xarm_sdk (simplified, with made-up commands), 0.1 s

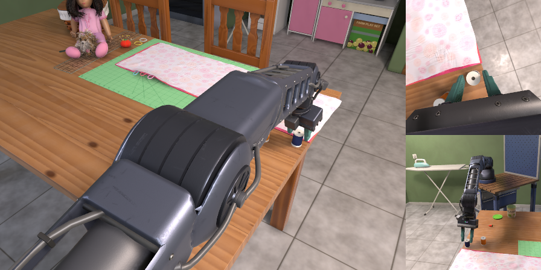R 874 741 45, 29 23 -93, 62 -79 0, 41. Camera 473 86 620, 14 76 -63, 98 -19 0
arm.set_servo_cartesian([873.5, 740.8, 45.1, 180.0, -22.0, 38.2])
arm.set_gripper_position(319)

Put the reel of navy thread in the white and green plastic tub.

arm.set_servo_cartesian([873.6, 740.9, 44.8, 179.9, -21.9, 38.3])
arm.set_gripper_position(280)
